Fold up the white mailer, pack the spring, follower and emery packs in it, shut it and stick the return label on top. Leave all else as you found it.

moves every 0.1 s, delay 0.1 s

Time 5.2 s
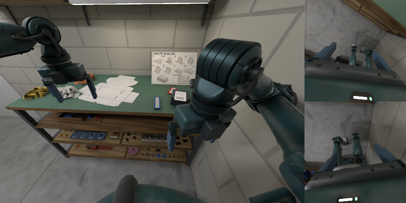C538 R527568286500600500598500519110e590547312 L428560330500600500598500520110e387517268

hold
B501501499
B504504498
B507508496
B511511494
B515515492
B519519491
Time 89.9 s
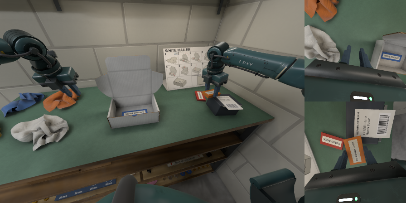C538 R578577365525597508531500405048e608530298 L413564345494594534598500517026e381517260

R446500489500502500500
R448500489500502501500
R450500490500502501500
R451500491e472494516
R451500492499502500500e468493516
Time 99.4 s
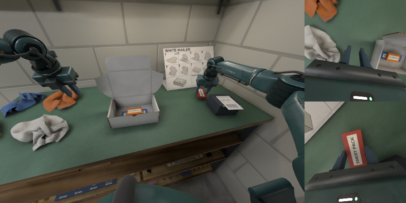C538 R584592395505597525598500480054e598539307 L413564345494594534598500517026e381517260

R500460500
R500469500
R500483500
hold
hold
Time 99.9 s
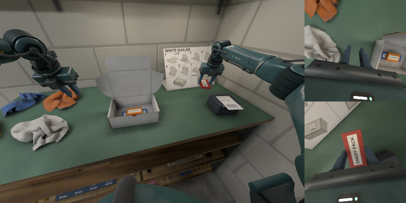C538 R584576395505597525598500480054e597532307 L413564345494594534598500517026e381517260

hold
R493500491500504500500
R485500480500509500500
R479499471500512500500
R474499465500514500500e515494488
R470500460499517500500
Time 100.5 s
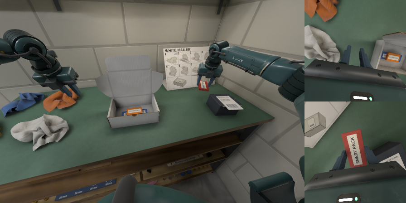C538 R578577387508596525595500470054e602532304 L413564345494594534598500517026e381517260

R467500458499518501500
R464500459499519501500
R463500463499519500500
R460500470499518500500
R459500478500516500500
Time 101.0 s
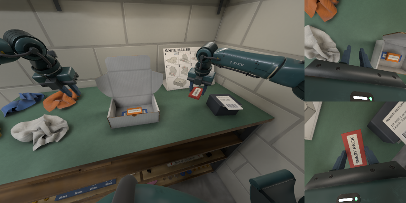C538 R560577366516597521580500440054e605529301 L413564345494594534598500517026e381517260

R458500485500515500500
R456500490500515500500e467491519
R452500492500515500500
R449499492500515500500
R448500492500514501500
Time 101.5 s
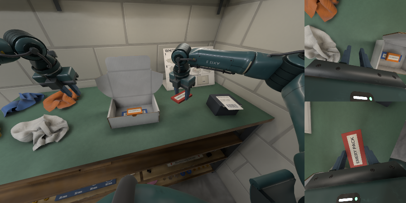C538 R536577358522596516559500419054e589526311 L413564345494594534598500518026e381517260

R447500493500514501500
R446499493500514500500
R447499493500513500500
R449500494501512500500
R452500494501511501500
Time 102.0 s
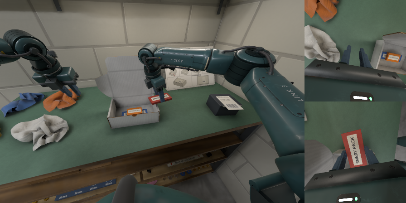C538 R507576354525597509536499407054e563525318 L413564345494594534598500518026e381517260

R457500494500509501500
R461500495500508500500
R467500496500505500500
R474501496501503500500
R480508497
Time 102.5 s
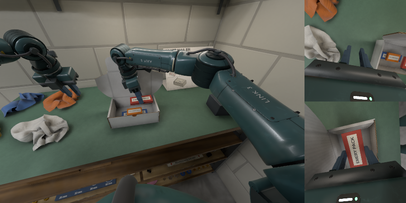C538 R485577351526597504520499402054e539526317 L413564345494594534598500518026e381517260

R484517497
R488524498
R492527499
R496523500
R499518500
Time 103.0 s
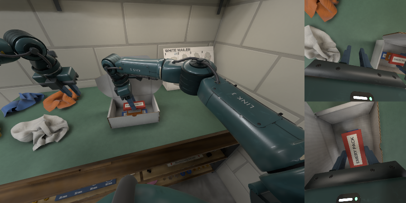C538 R477586349526596505518500402054e531532316 L413564345494594534598500517026e381517260

R500513500
R500510500
R500506500
hold
hold
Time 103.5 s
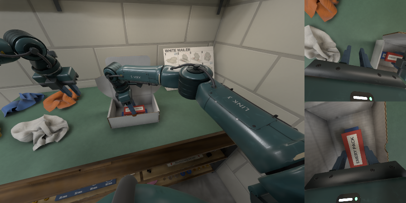C538 R476592350525597505518500402054e531535316 L413564345494594534598500517026e381517260

R500503500499500500515
hold
hold
hold
hold
R500492500
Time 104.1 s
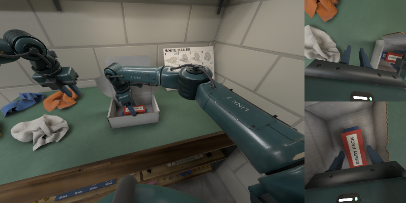C538 R476593349525597504518499402069e531535316 L413564345494594534598500517026e381517260

R500484500
R500478500
R500476500
R500474500
R501474500500500500471 L502499500500498500519
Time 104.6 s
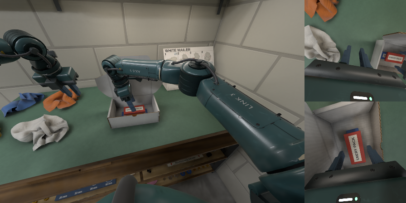C538 R476584349525597504518500402069e531531316 L413564345494594534598500517026e381517260

R506473501501500501500 L510494501502493497500
R514472503501500502500 L519488503504486493500e506491503
R525470506502499505500 L529482505506479489500e509487505
R534469509503498507500 L536478507508474486500e511486507
R543469511503498508500 L541474508509469483500
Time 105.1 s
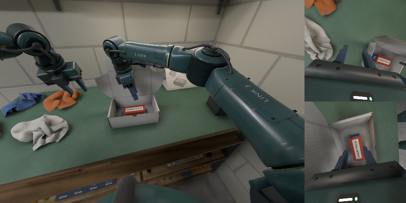C538 R482569351522597507519502402041e539523316 L421559346496592538592489536045e384514262

R547470512504497509500 L545471509510466482500
R549471513504497510500 L548469509511464481500
R548473513504497511500 L549470509511464481500
R543476513505497511500e551497488 L548471509511465481500e534476513
R537480512505497511500e543499487 L547472509510467482500e538476513
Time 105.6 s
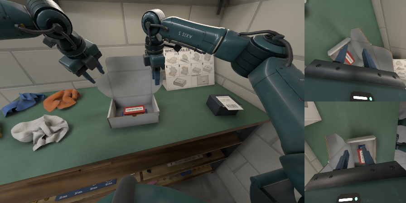C538 R507553357503599515523514404040e570518315 L445544351496584554545454576045e395504268

R527485510504498510500 L544475508509471484500e539479513
R516491510503498509500 L541479508507476487500e538483512
R503497512499499508500 L534485507505483490500
R495499517495501507500 L529490508504489494500
R490499523494502507500 L523494516502494497500
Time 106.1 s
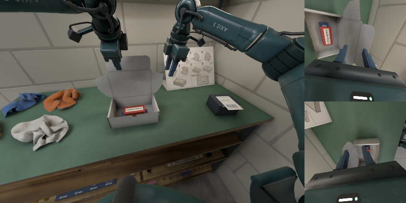C538 R519546364484597520523524406040e585519311 L468531355489578562492437577045e415494275

R489500527494502506500 L518497525
R489501526495501505500 L513500531
R491500522497501504500 L508500530
R495499512 L504500518
R498500503500500501500 L501499506
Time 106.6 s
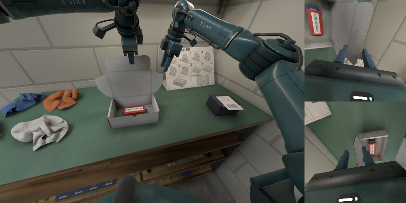C538 R514546376474596511518516403040e572520315 L477530368488577562486436576045e430497282

R500500500
hold
R500501500500500500492 L500501500
R498508499497500499500 L499504503
R496516498495501499500 L499507506
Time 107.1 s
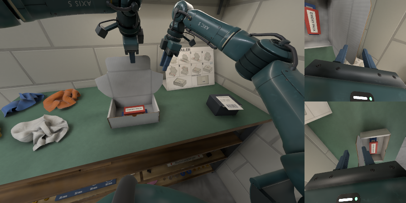C538 R513546377473596511518516403040e571520315 L478529369488577563486436576045e431497283

R495521499494501499500 L499511509
R496520498495500499468 L499511510
R498516495 L499510509
R500511493499500500500 L499508507500501500500
R501506495 L500504504
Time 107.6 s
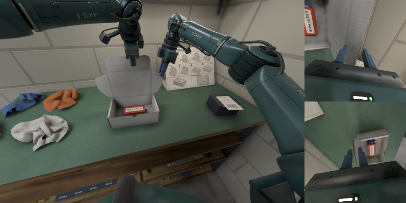C538 R511555376475597503518507402014e569524317 L477535373488577563486436576045e432501285

hold
hold
hold
L502504486
L505506472502500500500
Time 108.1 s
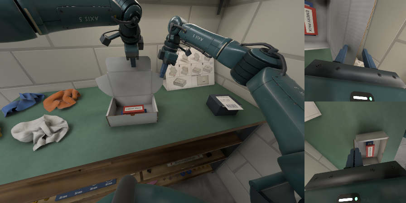C538 R512557375475597502517507402002e571525317 L477535374488577563487436576045e432501286

L505506471506500501500
L504508477511500502500
L504513480514500503500e492487487
R500501501 L503519481516500503500
L502524485516500503500
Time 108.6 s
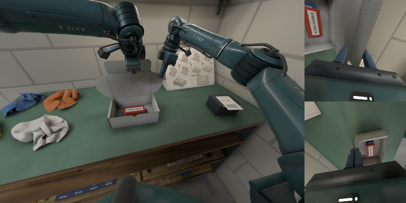C538 R512557374475597503518508402002e571525317 L479539362486565575489424564045e425495280

L501526490516500503500
L501525495515500503500
L500524499513500502500
L499524502510500502500
L499523505508500502500
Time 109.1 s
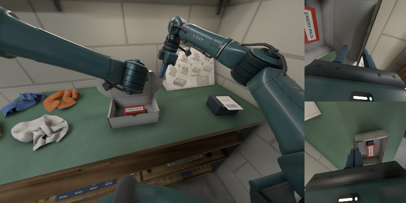C538 R512557375475597503518507402002e571525317 L480549356484538591493408537045e427495281

L498520507e509510509
L498517508
L499512508499499500500
L499508507
L500499500
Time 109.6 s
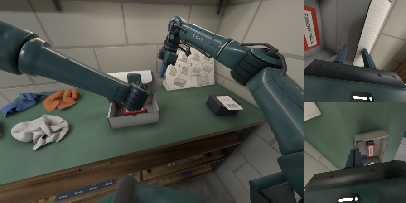C538 R512556375475597502518507402002e571525317 L480557359483530594495405530045e431500285

L501490494498500500500
L501481493494500499500
L501476494489500498500
L502473491486500498500
L501473486487500498500
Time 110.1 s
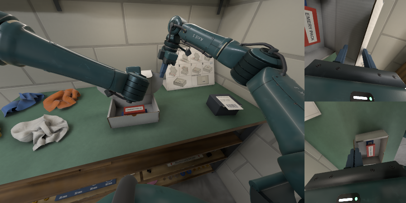C538 R512556375475597502518507402002e571525317 L480551356483538591493408538045e428495281

L491476481492500499500
L479482479496500499495e475487478
L463488485494500497500e462495475
L449492494489500495500e449505474
L438496501482501492500
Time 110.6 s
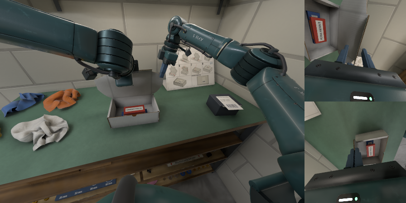C538 R511556375475597502518507402002e571525317 L472539347485553583490415552040e415489270

L434499505477501489500
L441500509475501488500
L452502512475502489500
L467507518476505490500
L477512524479508490500
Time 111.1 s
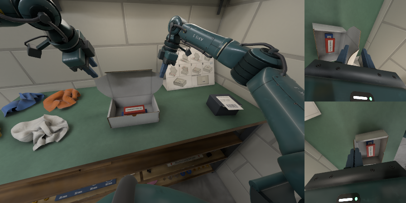C538 R512556375475597502518507402002e571525317 L440539350501584555478447582040e393500262

L485516525483508491500
L489515522487506493500
L495508513493503496500
L498503505
hold
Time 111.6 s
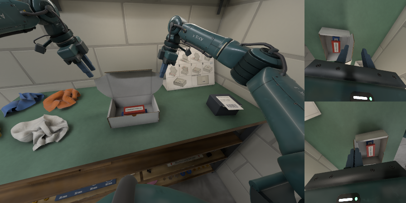C538 R512556374475597502518507402002e571525317 L432545361519594527483476596040e399509276

hold
L502508501495500499492
L503517500490500498500
L505521501489500498500
L504520501490500498468
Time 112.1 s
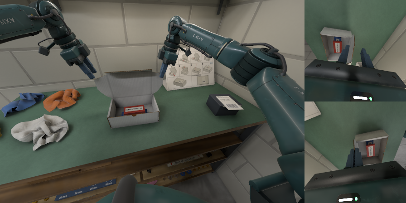C538 R512556374475597502518507402002e571525317 L433549361521596520482483597032e402511279

L503516502494500499500
L501511503498500500500
L500506502
hold
hold
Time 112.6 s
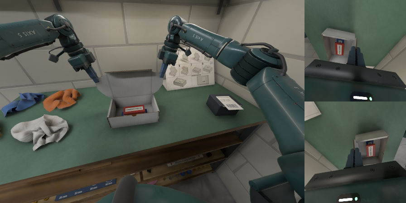C538 R512556375475597502518507402002e571525317 L434556362523597511482493598002e406515283

hold
R501501497500506500500 L501501498500494500500
R503502493500513501500 L502501495500487499500
R502502490500521501500 L504501492501479498500e485490485
R501502487499529502500 L505502489500471497500
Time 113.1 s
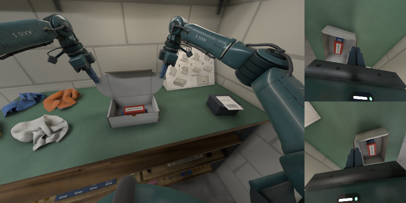C538 R512557373474596506504508400002e574525316 L434556360522597515469492595002e403515282

R498502485499536504500 L508502486501464496500
R495502484500540505500 L511502486501460495500
R492502485500542506500 L514501488502458494500
R489501486501543507500 L515501490503457493500e502479486
R486501487502544508500e499488497 L517501492505456493500
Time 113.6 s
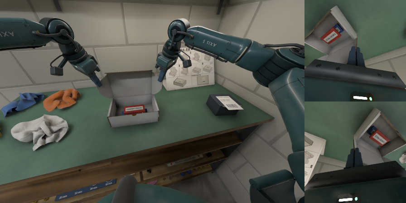C538 R510557364478594525438506422002e584524313 L440557353512594531415494552002e397507272

R485500489503544508500 L518500495506457494500
R485499492504541507500 L517500498506460495500
R486500495505535506500 L515501500506465496500
R490501496505525504500 L511502499506474497500
R494502495506516503500 L506503497506484499500
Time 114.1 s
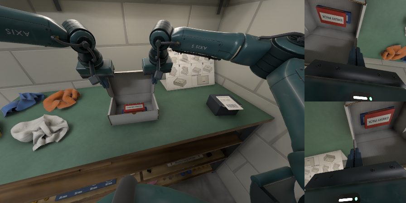C538 R502558360493590543401500483002e578518313 L449557352492590544402500482002e407494270

R499505491510508503500 L503507492510492501500e502493494
R502509487515503503500 L502510487514497503500e493497491
R504513484519501503500 L502514483518499504500e489502493
R504516483521500503500 L502518482520499504500e487509500
R505520484522499502500 L501522482521501504500e485519508
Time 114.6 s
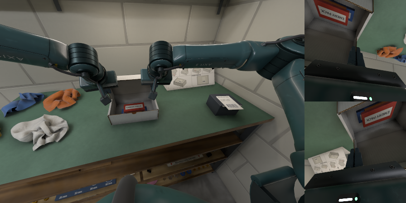C538 R502562353492575566400496491002e581518312 L451562346484574565404503473002e407491267

R506522486524498502500 L500523483522503506500e485527515
R507523488524495500500 L499523486521506508500
R507520491521493497500 L497521489517507508500
R504513495513495498500 L498514493510505505500
hold
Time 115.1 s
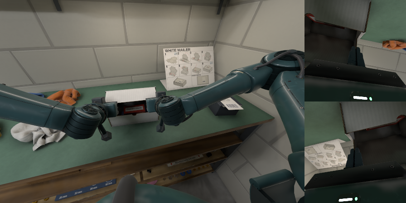C538 R505574346483544588402502481002e584526313 L451573338485543589401498484002e402503273

hold
hold
R501500501500500500516
hold
hold
hold
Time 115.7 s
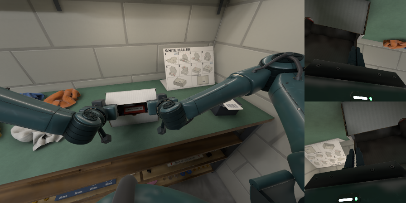C538 R505574346483543589402502480012e585527313 L451573338485542589401498484002e402504274

hold
hold
R503500495497500499500
R509502487490500498500e510492494
R516502486484499494500e517486488
R521501492480497488500
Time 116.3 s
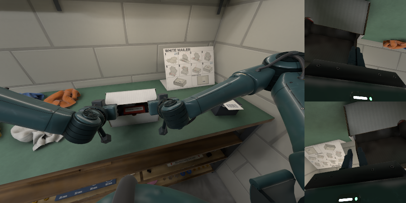C538 R507574344483548586402502480018e587526312 L451574338485543589401498484002e402504274

R525499498477495483500
R527496500474495479500
R525489500474491477519
R520479500477484477500
R507467500480476480500
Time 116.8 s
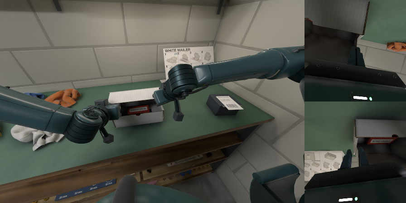C538 R515572340492582557409518462018e594517305 L452573338487543589401500485002e402504274

R497459500480472481500
R494461501481472482500
R494469502482473484500
R490481504484474488540
R482493506487473494540
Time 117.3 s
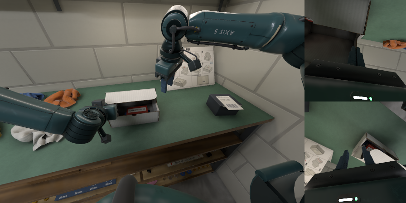C538 R515553341504597522447521418040e585508306 L451574338485543589401498484002e402504274

R472502507489473499533
R463504507489474501500
R458504507490476501500
R456504508491477501500
R461504507492480501500
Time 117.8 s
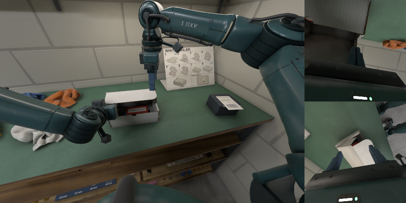C538 R499552344502600501493501400080e565511313 L451573338485543589401498484002e402504274

R469503505494485501500
R480502504496490501500
R491500502
hold
hold
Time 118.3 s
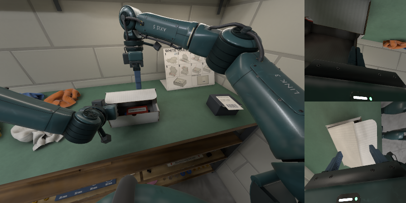C538 R485553347502600491518491402082e548515315 L451574338485543589401498484002e402504274

hold
L500500500501500500516
hold
hold
hold
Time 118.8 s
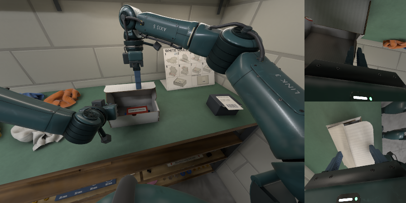C538 R485553347502600491518491402082e548514315 L451573338485542589401498484015e402504274

L498500495496500499500
L494500486490500498500e482500485
L489498483484501500500e472504477
L484497487478504504500e474499472
L482496491473506508500e485488472
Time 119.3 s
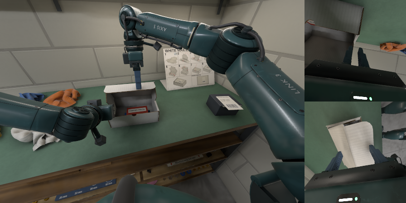C538 R485553347502600492517491402082e548514315 L448573333485554583401496485018e395505269

Re500497499 L481495492469508510500
R500500500 L483497500470505500482
L484500516473497483500
L486503532476491474500
L488503542479490473500
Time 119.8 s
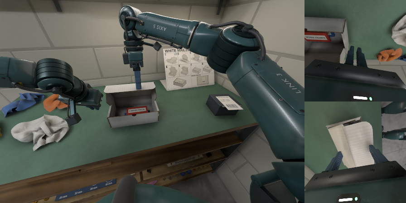C538 R485553347502600492518491402082e548514315 L438572334493589546400494496005e389503260

L494504543482493476500
L504507539485499479500
L513510533487503482500
L518511526490504485500
L516509519493503490500
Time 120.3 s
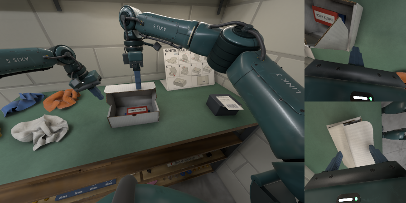C538 R485553347502600492518491402082e548514315 L438575354531594514407533484000e394519277

L508505510497501495500
hold
L499500500
hold
R500499501500500500497 L501502500
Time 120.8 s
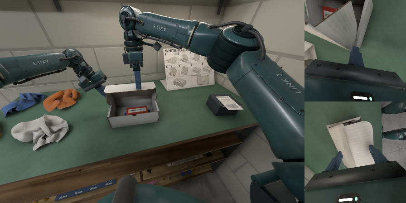C538 R485553347502600492518491402082e548514315 L442578359540591507410541484000e400524283

R500495504 L503507501
R500495505 L504511501
R500502502 L503512501
R501511498500500500507 L502511500
R501519495 L501510500
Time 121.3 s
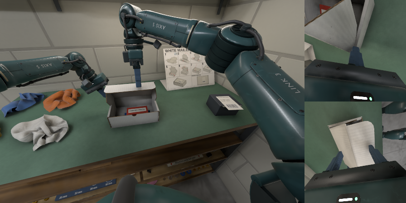C538 R485553348502600492518491402079e547514314 L444582359540591507410541484000e400526284

R501525493 L501507500
R501528493
R501528496502500501496
R501525498506500501500
R501520499512500502488
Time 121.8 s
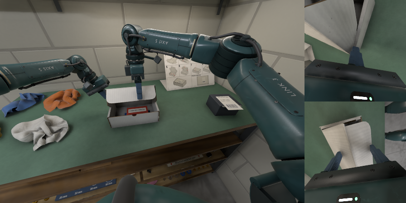C538 R485565345501600493518493402083e552519317 L444584360540591508410541484000e400527284

R500517499519500503500
R500513499523500504490
R500508499523500505491
R500506498521500504490
R501507499519500503500e508492496
